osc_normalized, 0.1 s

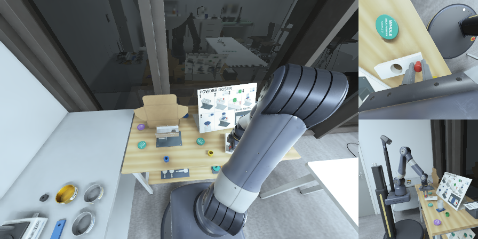R 340 -189 858, 0 0 -100, -95 31 0, 19. Base. Camera 20 146 1497, 67 -6 -74, -9 -100 0

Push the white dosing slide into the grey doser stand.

[0.020, 0.052, 0.113, -0.001, -0.004, 0.084, 0.99, 0.000, 0.000, 0.000]
